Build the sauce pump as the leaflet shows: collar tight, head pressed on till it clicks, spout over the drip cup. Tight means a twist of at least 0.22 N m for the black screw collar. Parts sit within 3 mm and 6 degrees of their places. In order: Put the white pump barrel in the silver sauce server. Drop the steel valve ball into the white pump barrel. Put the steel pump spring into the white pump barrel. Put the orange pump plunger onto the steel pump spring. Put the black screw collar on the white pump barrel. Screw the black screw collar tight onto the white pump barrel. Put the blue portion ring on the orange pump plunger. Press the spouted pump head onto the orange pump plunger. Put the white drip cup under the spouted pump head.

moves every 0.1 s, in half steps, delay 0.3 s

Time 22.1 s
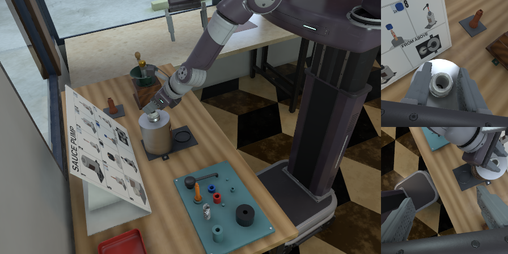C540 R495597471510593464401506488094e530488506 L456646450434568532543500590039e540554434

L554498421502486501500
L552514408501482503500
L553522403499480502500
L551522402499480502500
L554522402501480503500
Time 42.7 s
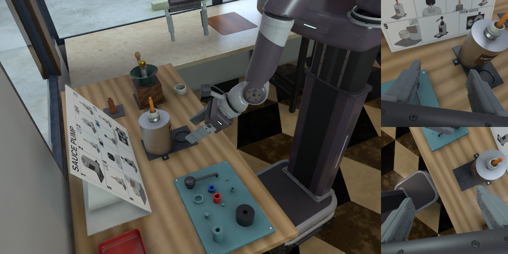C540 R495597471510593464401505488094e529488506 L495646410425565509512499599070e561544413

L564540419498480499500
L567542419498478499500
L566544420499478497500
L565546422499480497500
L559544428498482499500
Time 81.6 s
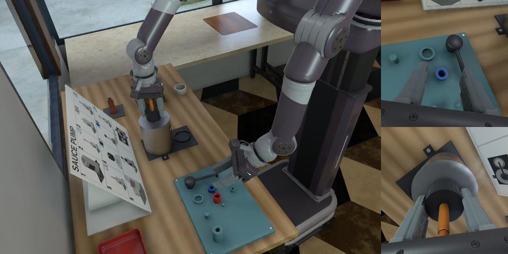C540 R459654450501600500400501507051e504552479 L507674393425566504505500600050e566570402

R502498501499508502500
R502498501499506502500
R502498501501506503500
R502498501500498500500
hold
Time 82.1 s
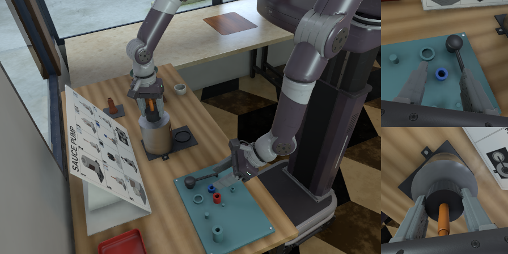C540 R459654450501600500401501516051e504552479 L507674393425566504505500600050e566570402

R502498501500498500500
hold
hold
R502498501500502500500
R502498501500506500500
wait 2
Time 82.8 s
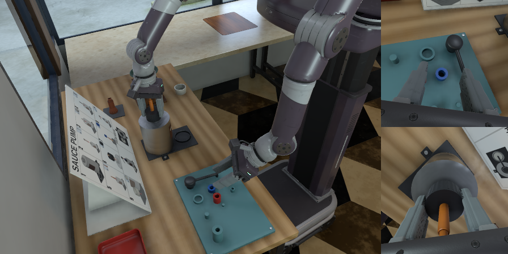C540 R459654450501600500401501516051e504553479 L507674393425566504505500600050e566570402

R502498501500504500500
R502498501500506500500
hold
hold
R502498501500504500523 L502498501500504500500
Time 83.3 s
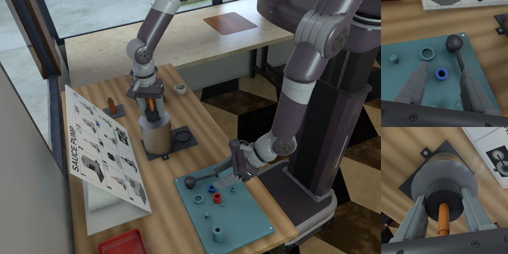C540 R459654450501600500402501519051e504553479 L507674393425566504505500600050e566570402

R502496501 L499498502498508499497
R502488501499502502500 L497500501499516497500
R502474501497500505500 L497500501498524496500
R502454501496500507500 L499500502498532496500
R502434501495500509500 L497498501499534495500
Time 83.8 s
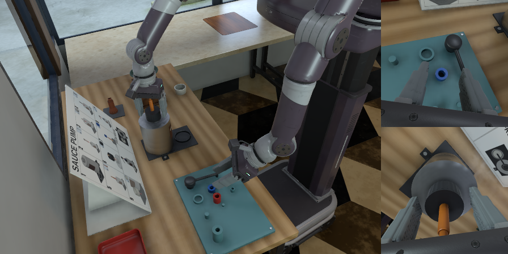C540 R458653450501600500402501521074e504552479 L507675393426566509511500599047e566570400

R500424500494500510500 L497498501497534494500
R500426500494500510500 L497500501497536494496
R501444503496500507500 L497500501497536494500
R499464502498500503500 L497500501497536494500
R499484502499500502500 L499498502496534495500
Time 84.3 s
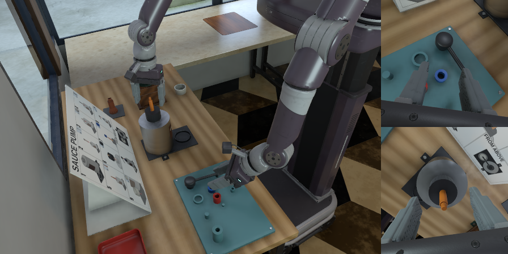C540 R458637449492600495402493521074e507533481 L506675393435570529541501591044e564571394

L499500502498534496497
L500500500499532495500
L500500500497528494500
L500498500498520496500
L502498501498512499500
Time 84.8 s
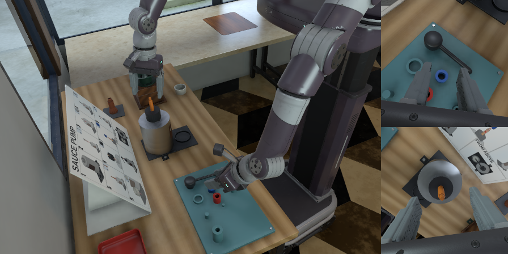C540 R458633449490599493403491521074e508529481 L505676393450574546568500573040e561574390

hold
L501496503500502500500
hold
hold
hold
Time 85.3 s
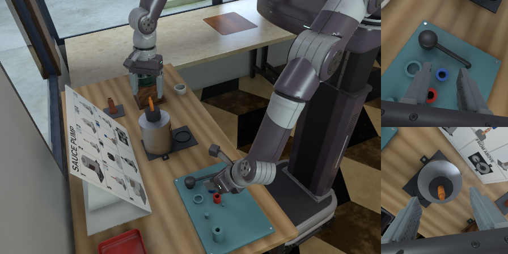C540 R458633449490599493403491521074e508529481 L505676392457575550575500566040e560576390

hold
L500506504
L498516508
L493530512
L490538513
L493534512
L498522508
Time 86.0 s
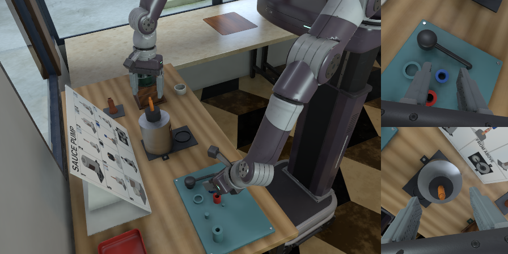C540 R458633449490599493403491521074e508529481 L504679393457575550576500565040e560580391

L500510504
hold
hold
L502498501500500500477
hold
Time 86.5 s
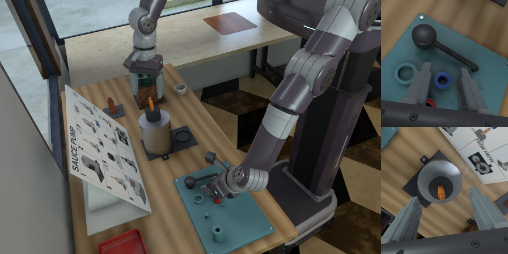C540 R458633449490599493403491521074e508529481 L502685395457575550576500566040e561588394

hold
hold
hold
L503498502500500500493
hold
L501498503500500500504
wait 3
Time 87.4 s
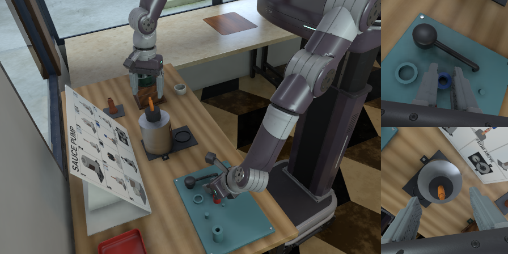C540 R458633449490599493403491521074e508529481 L502685395457575550576499566023e561588394

hold
R507498511497498501500 L503488502
R513498521496494502500 L503476502
R521496540493490505500 L500456504
R530496556489490507503 L498440508
R536496571488492509500 L493416512500500500500
R540496576485494510500 L490402517
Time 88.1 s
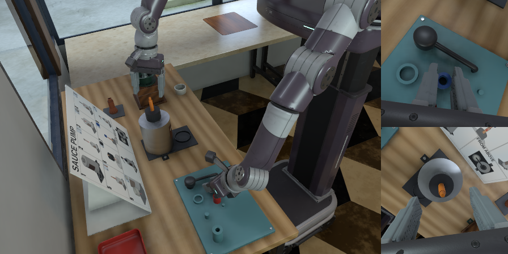C540 R459633452489599491402490518074e509525485 L502682395457575550575500566023e560582393

R541496578487496511500 L478402531500496500500
R540496583489496512500 L463408548500492500500
R540496583489496512500 L454422561501488498500
R543496582489498512503 L447432569503486499500
R544498580489504512500 L442442573502484501500
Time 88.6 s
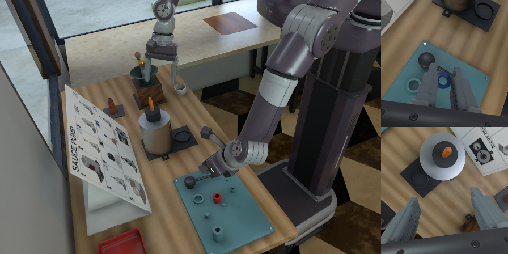C540 R468632471480596479403482514077e517518500 L498660400455575548573501568023e554556395

R542500579485512510500e569514557 L440446574502484501500
R543500578483520506500e533494547 L440448574500484500500
R539500577481526505500e510484543 L440450574500482500500
R533506576481530505500e493488544 L440450574499482502500e493480537
R528512571481530505500 L442450573501484503500e486472561
